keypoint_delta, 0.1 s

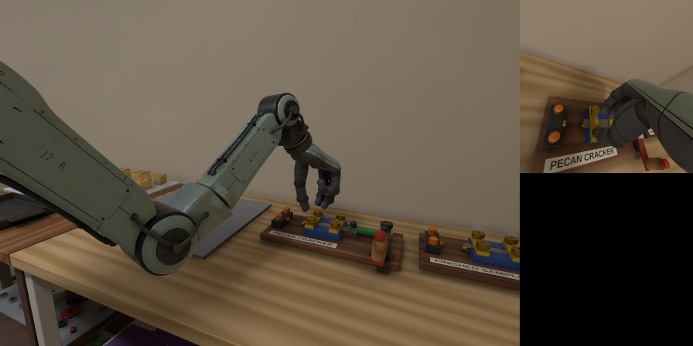R 137 262 743, 1 100 0, 86 -1 52, 32, tips 19 31 149, 31 82 149, 8 82 150, -13 49 80. Base. Camera 362, 0 24 97, 100 0 0

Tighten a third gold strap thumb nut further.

R498501493504499486494500513t500500500i500500500m500500500r500500500 B500500500
